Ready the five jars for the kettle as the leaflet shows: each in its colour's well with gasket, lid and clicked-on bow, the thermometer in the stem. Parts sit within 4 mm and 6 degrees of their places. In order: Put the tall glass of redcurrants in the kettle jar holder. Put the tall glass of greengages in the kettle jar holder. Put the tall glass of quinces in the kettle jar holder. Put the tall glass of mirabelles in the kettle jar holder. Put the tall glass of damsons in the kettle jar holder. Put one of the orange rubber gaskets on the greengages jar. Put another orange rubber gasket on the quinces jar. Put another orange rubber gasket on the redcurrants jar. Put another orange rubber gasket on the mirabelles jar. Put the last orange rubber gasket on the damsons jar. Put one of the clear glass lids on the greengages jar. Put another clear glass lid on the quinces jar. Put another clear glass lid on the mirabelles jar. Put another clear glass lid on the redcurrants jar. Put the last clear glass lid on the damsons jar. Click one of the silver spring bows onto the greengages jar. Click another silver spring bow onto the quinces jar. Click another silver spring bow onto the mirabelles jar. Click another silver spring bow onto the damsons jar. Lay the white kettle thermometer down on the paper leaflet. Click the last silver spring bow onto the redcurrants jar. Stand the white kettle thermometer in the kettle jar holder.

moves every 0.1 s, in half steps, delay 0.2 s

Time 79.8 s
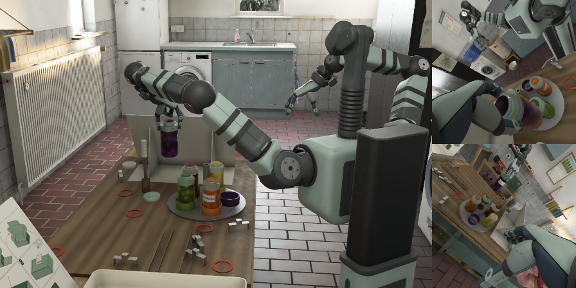C518 R575594631500600500403500524081t513490603i518589604m503590605r489590602e666557627 L466598607500600500408500461052t513493605i520428605m505428605r492465547e491560544

L598476530502506501500
L602490525502504501500
L601508518500504500500
L595530512501506498500
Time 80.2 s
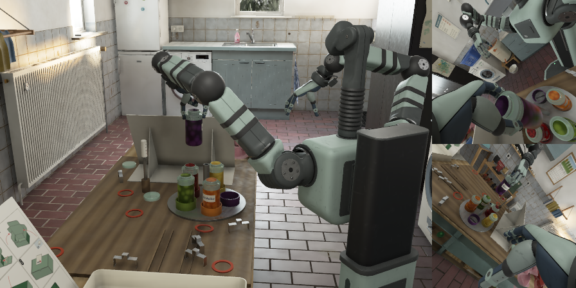C518 R575594631500600500403500524081t513490603i518589604m503590605r489590602e666557627 L487594614499600500406499465052t513493605i520428605m505428605r492465547e497555542

L583554504e499500487
L569572501500502500500e491506490
L553584498500502500500e487510499
L538592497
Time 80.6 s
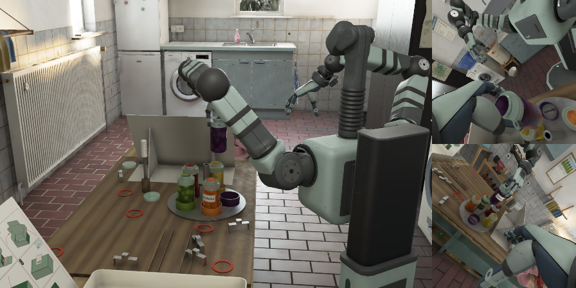C518 R575594631500600500403500524081t513490603i518589604m503590605r489590602e666557627 L505605616499600499405499468052t513493605i520428605m505428605r492465547e498554539

L526592496501502498500
L517588496
L512576496
L508558497
